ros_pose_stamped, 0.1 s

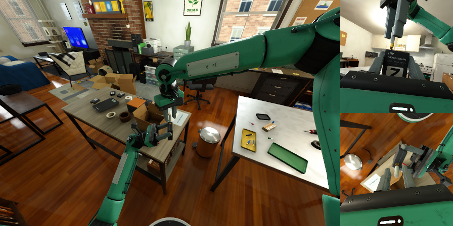R 519 -2 366, 1 -4 -100, -52 85 -4, 28. L 503 4 304, -2 -87 50, -100 1 -1, 54. Base. Head 0 40. Camera 140 0 710, 76 0 -65, 0 -100 0
right_pose: {position: {x: 0.5188, y: -0.0024, z: 0.3656}, orientation: {x: 0.270, y: -0.963, z: 0.020, w: 0.002}}
right_gripper: {position: 0.0279}
left_pose: {position: {x: 0.5029, y: 0.0045, z: 0.3043}, orientation: {x: 0.348, y: -0.358, z: 0.610, w: 0.615}}
left_gripper: {position: 0.0541}
base: {forward: 0.0000, left: 0.0000, turn_left: 0.000}
head: {pan: -0.001, tilt: 0.698}

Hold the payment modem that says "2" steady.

right_pose: {position: {x: 0.5180, y: -0.0022, z: 0.3645}, orientation: {x: 0.495, y: -0.869, z: 0.018, w: 0.007}}
left_pose: {position: {x: 0.5029, y: 0.0043, z: 0.3044}, orientation: {x: 0.348, y: -0.358, z: 0.610, w: 0.615}}
left_gripper: {position: 0.0442}
head: {pan: 0.001, tilt: 0.698}
